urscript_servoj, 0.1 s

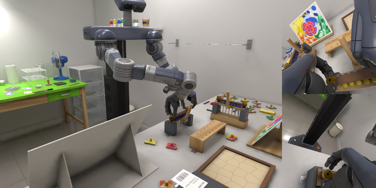R joints 16 78 -93 53 114 -98 -119, 467 -76 114, 0 0 -100, -92 39 0, 31, tips 15 24 125, 24 70 126, 6 70 126, -10 40 66, -22 39 60. L joints 19 32 -64 104 -4 -100 61, 473 71 114, 0 0 -100, -96 -29 0, 16, tips 16 -28 125, 24 -59 125, 7 -60 124, -10 -43 56, -22 -42 51. Torso joints 615. Base. Camera 1007 -827 509, -69 66 -29, 70 72 -1
servoj([0.2727, 1.3530, -1.6303, 0.9329, 1.9963, -1.7104, -2.0757]) # right
rq_move(172) # right
set_thumb([0.015, 0.024, 0.125]) # right
set_index([0.024, 0.070, 0.126]) # right
set_middle([0.006, 0.070, 0.126]) # right
set_ring([-0.010, 0.040, 0.066]) # right
set_little([-0.022, 0.039, 0.060]) # right
servoj([0.3398, 0.5612, -1.1211, 1.8167, -0.0665, -1.7472, 1.0677]) # left
rq_move(212) # left
set_thumb([0.016, -0.028, 0.125]) # left
set_index([0.024, -0.059, 0.125]) # left
set_middle([0.007, -0.060, 0.124]) # left
set_ring([-0.010, -0.043, 0.056]) # left
set_little([-0.022, -0.042, 0.051]) # left
set_torso([0.615])
set_base([0.000, 0.000, 0.0000])

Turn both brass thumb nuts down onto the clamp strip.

servoj([0.2709, 1.3527, -1.6305, 0.9312, 1.9961, -1.7102, -2.0755]) # right
rq_move(191) # right
set_thumb([0.015, 0.030, 0.125]) # right
set_index([0.024, 0.064, 0.126]) # right
set_middle([0.006, 0.064, 0.126]) # right
set_ring([-0.010, 0.041, 0.066]) # right
set_little([-0.021, 0.039, 0.060]) # right
servoj([0.4600, 0.5509, -1.1727, 1.8573, 0.0350, -1.6293, 0.8623]) # left
rq_move(251) # left
set_thumb([0.016, -0.047, 0.120]) # left
set_index([0.022, -0.052, 0.123]) # left
set_middle([0.006, -0.047, 0.118]) # left
set_ring([-0.011, -0.042, 0.056]) # left
set_little([-0.021, -0.041, 0.052]) # left
set_base([0.000, 0.000, -0.0001])
